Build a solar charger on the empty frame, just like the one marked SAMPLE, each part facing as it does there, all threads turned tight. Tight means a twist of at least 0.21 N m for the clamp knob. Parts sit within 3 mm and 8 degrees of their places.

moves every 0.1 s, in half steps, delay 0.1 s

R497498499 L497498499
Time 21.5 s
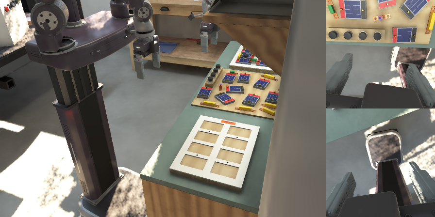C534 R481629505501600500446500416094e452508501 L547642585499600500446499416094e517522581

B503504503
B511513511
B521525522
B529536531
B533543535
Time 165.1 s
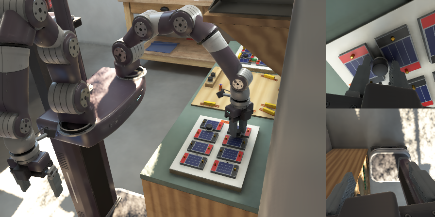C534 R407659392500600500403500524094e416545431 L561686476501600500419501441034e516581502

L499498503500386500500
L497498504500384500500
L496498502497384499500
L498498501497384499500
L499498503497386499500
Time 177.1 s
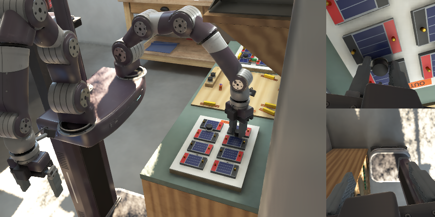C534 R407659392500600500403500524094e416545431 L561686476500600501433500574034e516582502

L499498503498386501500
L498498501497384499500
L499498503499384498500
L498498501500386500500
L498498501498386501500
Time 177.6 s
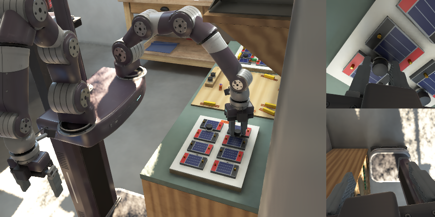C534 R407659392500600500403500524094e416545431 L561686476501600501402501479034e516582502

L499498503497386499500
L499498503497384499500
L499498503498384501500
L498498501498386501500
L498498501500386500500
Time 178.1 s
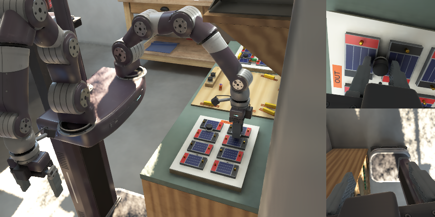C534 R407659392500600500403500524094e416545431 L561686476500600501468501405034e516582502

L498498501499386498500
L499498503497384499500
L499498503497384499500
L499498503498384501500
L498498501498386501500
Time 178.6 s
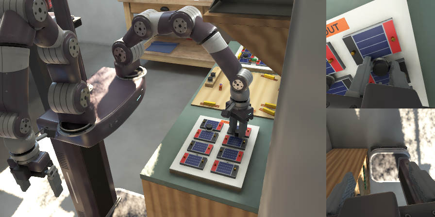C534 R407659392500600500403500524094e416545431 L561686476501600501566500425034e516582502

L499498503499386498500
L499498503499386498500
L498498501497386499500
L498498501497384499500
L499500503500388500500
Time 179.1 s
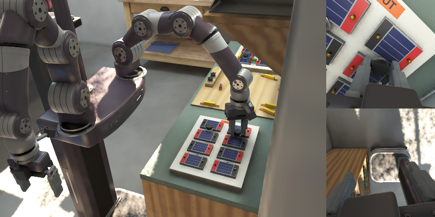C534 R407659392500600500403500524094e416545431 L561686476500600500598499518034e516582502

L499500503500406500500
L498498501500434500478
L498496501499486498500
L499498503500538500500
L499498503500580500500
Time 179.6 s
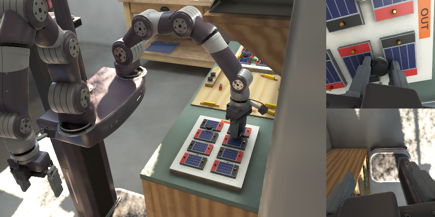C534 R407659392500600500403500524094e416545431 L561686476501600501577499564034e516582502

L499500503500602500500
L498498501500612500500
L499500503502614499500
L499500503503616501500
L498500501503616501500
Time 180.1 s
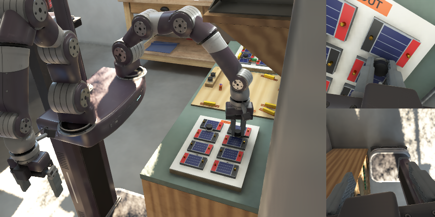C534 R407659392500600500403500524094e416545431 L561686476501600500597499476024e516582502

L498500501500616500500
L498500501501616502500
L499500503503616501500
L499500503503614501500
L499500503503614501500
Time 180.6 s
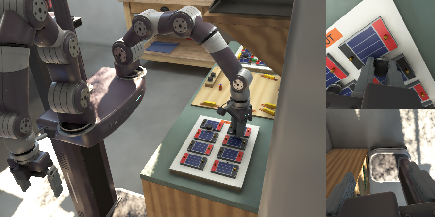C534 R407659392500600500403500524094e416545431 L561686476501600500528500404024e516582502

L497500504503614501500
L497500504504616498500
L497500504504616498500
L497500504504616498500
L497500504504616498500
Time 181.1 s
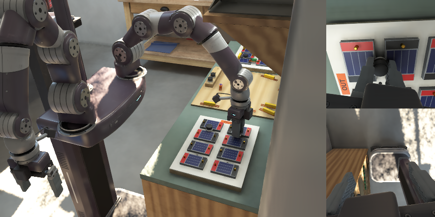C534 R407659392500600500403500524094e416545431 L561686476500600499432499427024e516582503

L499500503504616498500
L499500503504614498500
L499500503504614498500
L499500503503616496500
L499500503501616497500
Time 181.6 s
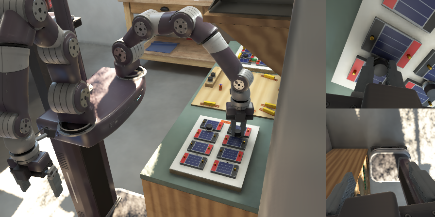C534 R407659392500600500403500524094e416545431 L561686476499600500402499522024e517582502

L499500503501616497500
L499500503501616497500
L499500503501614497500
L499500503502614499500
L499500503502612499500
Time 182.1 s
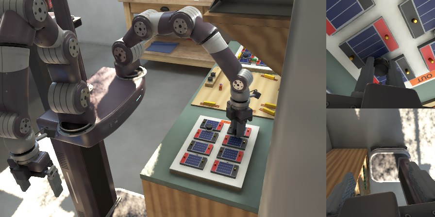C534 R407659392500600500403500524094e416545431 L561686476500600500469500595024e516582502

L499500503502594499500
L499500503502572499500
L499500503502540499500
hold
L499500503502502499500
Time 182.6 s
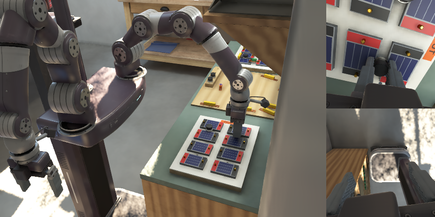C534 R407659392500600500403500524094e416545431 L561686476500600500532500595024e516582502

hold
hold
L499500503500474500510
L499500503500444500500
L499500503500414500500
L501498502500396500500
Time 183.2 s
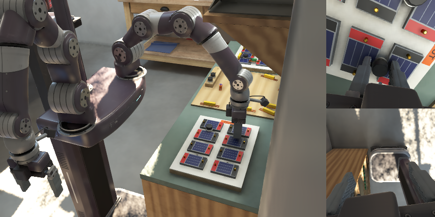C534 R407659392500600500403500524094e416545431 L561687476500600500515500599034e517582502

L501496502499388498500
L498496501499386498500
L498498501500384500500
L499498503498384501500
L499498503498384501500
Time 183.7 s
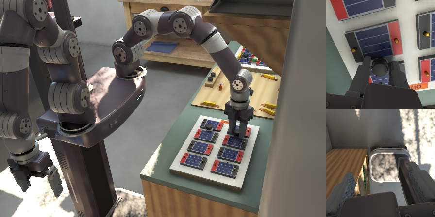C534 R407659392500600500403500524094e416545431 L561687476501600501426500567034e516582502

L499498503500384500500
L498498501500386500500
L498498501499386498500
L498498501497384499500
L499498503497384499500
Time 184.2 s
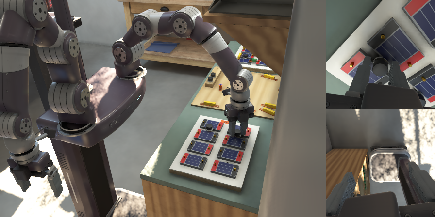C534 R407659392500600500403500524094e416545431 L561686476501600501405501470034e516582502

L499498503498386501500
L499498503498386501500
L499500503498384501500
L498498501499384498500
L498498501499384498500
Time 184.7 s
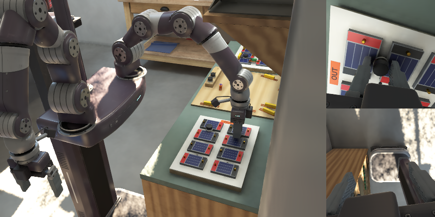C534 R407659392500600500403500524094e416545431 L561686476500600500478500402034e516582502

L498498501497386499500
L499498503498386501500
L499498503498384501500
L499498503497384499500
L499498503499386498500
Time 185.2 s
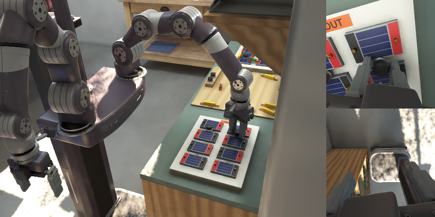C534 R407659392500600500403500524094e416545431 L561686476500600501573500432034e516582502

L498498501500386500500
L498500501498384501500
L498498501497384499500
L499498503499388498500
L499498503499406498500
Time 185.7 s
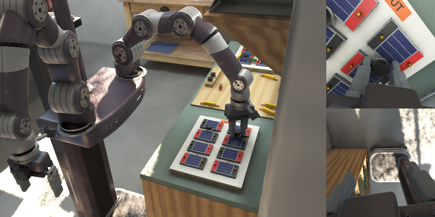C534 R407659392500600500403500524094e416545431 L561687476500600500596500529034e516582502

L499498503500434500478
L498498501500486500500
L498498501500538500500
L500500500500580500500
L498500501500604500500
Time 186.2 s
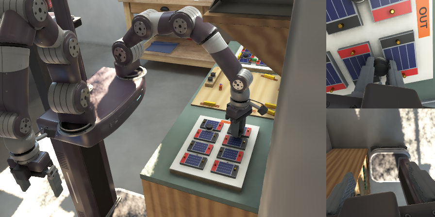C534 R407659392500600500403500524094e416545431 L561686476500600501580500560024e516582502

L498500501500614500500
L498500501502616499500
L498500501502614499500
L498500501502616499500
L498500501502616499500
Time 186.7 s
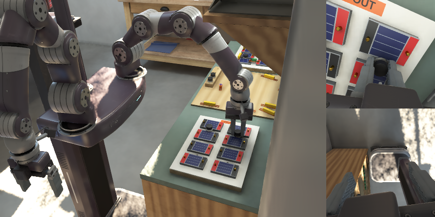C534 R407659392500600500403500524094e416545431 L561686476500600500594500467024e516582502

L498500501502616499500
L498500501502614499500
L498500501503614501500
L496500502503616501500
L496500502503616501500
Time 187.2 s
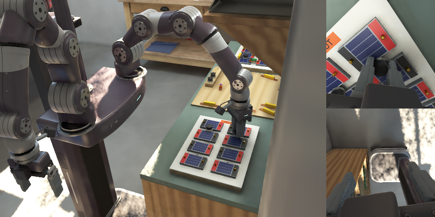C534 R407659392500600500403500524094e416545431 L561686476501600500519500402024e516582502

L496500502503614501500
L497500504504614500500
L497500504504616498500
L497500504504616498500
L497500504504616498500
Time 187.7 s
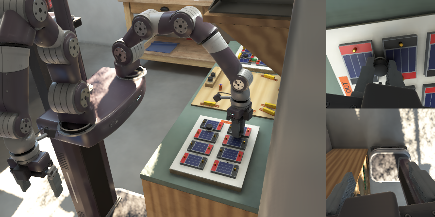C534 R407659392500600500403500524094e416545431 L561687476500600499425500434024e517582503

L497500504504616498500
L497500504504616498500
L499500503504614498500
L499500503501614497500
L499500503501616497500
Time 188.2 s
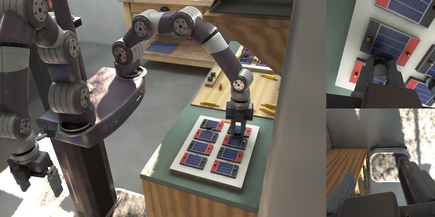C534 R407659392500600500403500524094e416545431 L561687476500600500405500531024e517582502

L499500503502616499500
L499500503502616499500
L499500503502616499500
L499500503502612499500
L499500503502594499500
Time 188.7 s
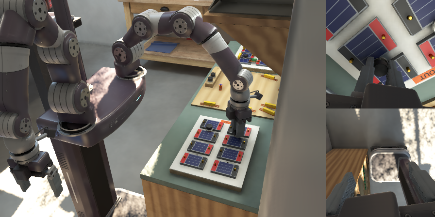C534 R407659392500600500403500524094e416545431 L561687476500600500479500598024e516582502

L499500503502570499500
L499500503502540499500
hold
hold
hold
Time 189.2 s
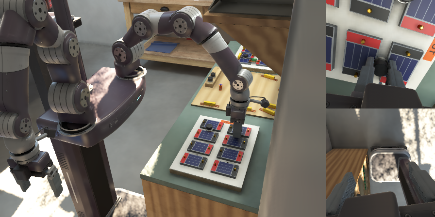C534 R407659392500600500403500524094e416545431 L561687476500600500532500595024e516582502

L501500502500474500510
L501500502500446500500
L501498502500418500500
L498496501500400500500
L498498501499390498500
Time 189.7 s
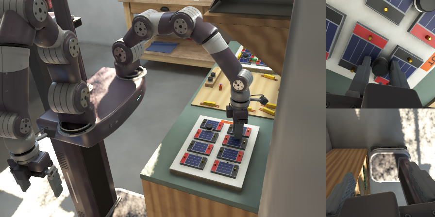C534 R407659392500600500403500524094e416545431 L561687476500600500499500600034e517582502

L499498503499388498500
L499498503500386500500
L499498503500386500500
L498498501500388500500
L498498501498388501500
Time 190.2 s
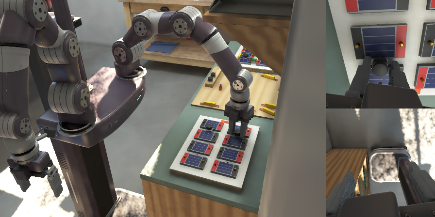C534 R407659392500600500403500524094e416545431 L561687476501600501415500552034e516582502

L499498503497388499500
L499498503497388499500
L499498503498388501500
L499498503498388501500
L498498501500388500500
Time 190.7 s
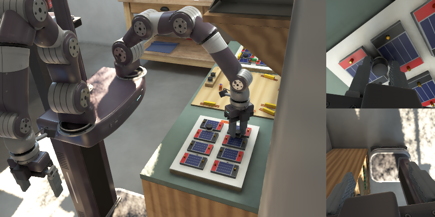C534 R407659392500600500403500524094e416545431 L561687476500600500411501455034e516582502

L498498501500388500500
L498500501498388501500
L499498503497388499500
L499498503499388498500
L499498503499390498500
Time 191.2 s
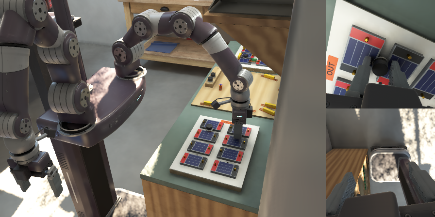C534 R407659392500600500403500524094e416545431 L561687476500600500491500400034e516582502

L498498501498408501500
L498498501498434501478
L499498503500486500500
L499498503500536500500
L499498503500578500500
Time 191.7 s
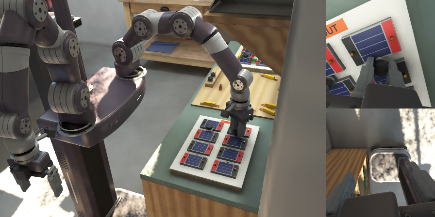C534 R407659392500600500403500524094e416545431 L561687476500600501553500415024e516582502

L499498503500600500500
L499498503502610499500
L499498503502612499500
L499498503502612499500
L499498503502612499500
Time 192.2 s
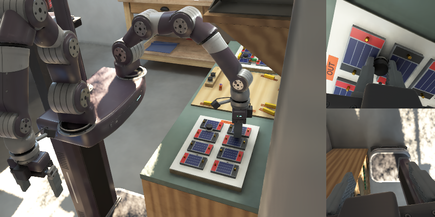C534 R407659392500600500403500524094e416545431 L561687476500600500471500404024e516582502

L499498503502612499500
L499498503502612499500
L499498503504610498500
L499498503504608498500
L498498501501594497500
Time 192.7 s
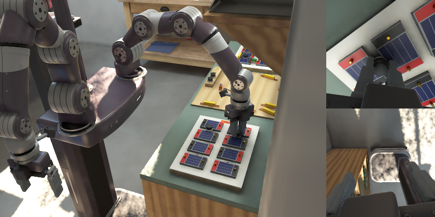C534 R407659392500600500403500524094e416545431 L561687476500600500404500473024e517582503

L498498501501578497500
L498498501501570497500
L498498501501568497500
L498498501501568497500
L498498501499568498500
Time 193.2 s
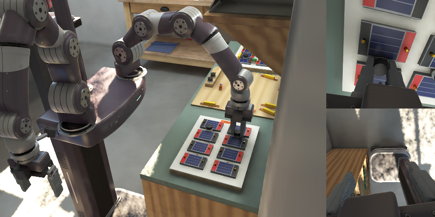C534 R407659392500600500403500524094e416545431 L561687476500600501410500545024e517582502

L498498501500568500500
L498498501500566500500
L498498501500566500500
L498498501500566500500
L498498501502552499500
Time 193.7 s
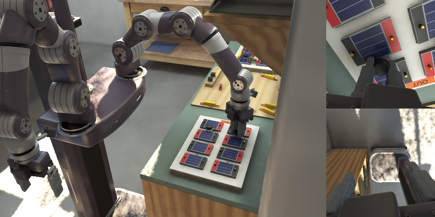C534 R407659392500600500403500524094e416545431 L561687476500600500451500587024e517582502

L498498501500486500500
hold
hold
hold
hold
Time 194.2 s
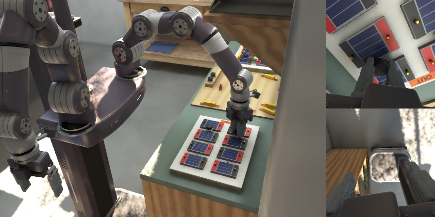C534 R407659392500600500403500524094e416545431 L561687476500600501457500590024e516582502

L498498501500526500500
L498498501500550500500
L498498501500554500500
L498498501500542500500
L498498501500526500500
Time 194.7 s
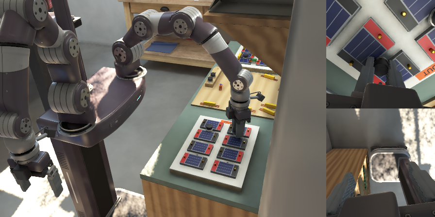C534 R407659392500600500403500524094e416545431 L561687476500600500484500599024e516582502

hold
hold
L499498503500500500510
L498498501
hold
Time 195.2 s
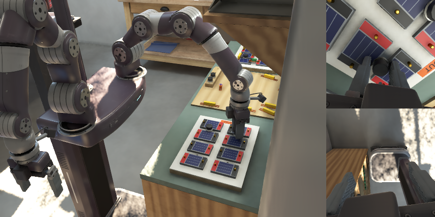C534 R407659392500600500403500524094e416545431 L561687476500600501490499600034e516582502

hold
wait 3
L499488503
L499476507500496500500
L496462527500480500500
L491458554498464501504
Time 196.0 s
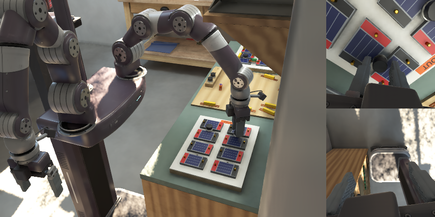C534 R407659392500600500403500524094e416545431 L561684477500600501488499599034e516581503

L489464584497448499500
L487476607500438500500
L486484619501428502500
L485490622501422502500
L485492622501414502500
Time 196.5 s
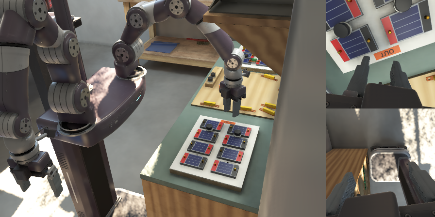C534 R407659392500600500403500524094e416545431 L558677501500600499440501580038e513570516

L484496623501410502500
L484498623501406502500
L484500623501402502500
L486500623503402501500
L486500623503402501500
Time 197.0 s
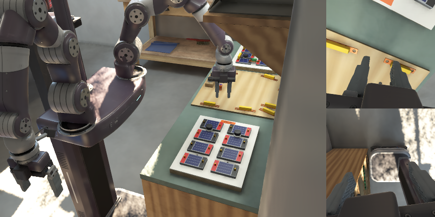C534 R407659392500600500403500524094e416545431 L555676532500600499400500509038e511565533

L484502623501402502500
L484502623501404502500
L484504623503408501500
L484506620503412501500
L485508613503418501500
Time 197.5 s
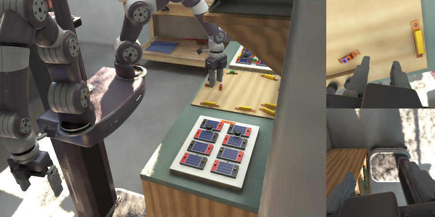C534 R406659392500600500403500524094e416545431 L552677563500600499427499431038e509565550

L487508603501424502500
L490510586502432499500
L491512567502442499500
L495512543503460501500
L496512522501476502500
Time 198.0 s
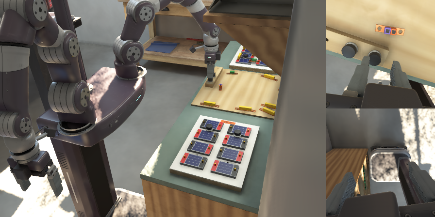C534 R406659393500600500403500524094e416545431 L549679585500600499479499402038e509569563

L498508510
L499502503502496499500
hold
hold
hold
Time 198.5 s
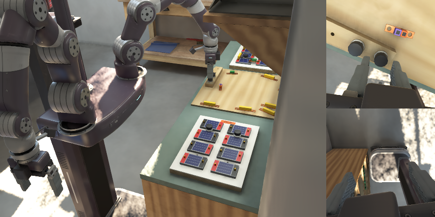C534 R407659393500600500403500524094e416545431 L549681587500600500487500401038e509570565

hold
hold
L501498497
hold
L499500498
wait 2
L499508498
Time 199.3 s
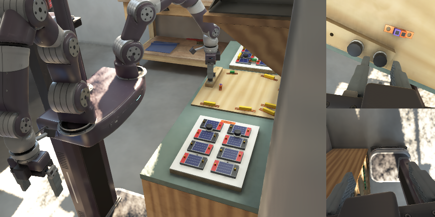C534 R407659392500600500403500524094e416545431 L549681587500600500487500401038e509571565

L499520498500502500500
L499526498
L500524500
L500516500
L498508501500500500474
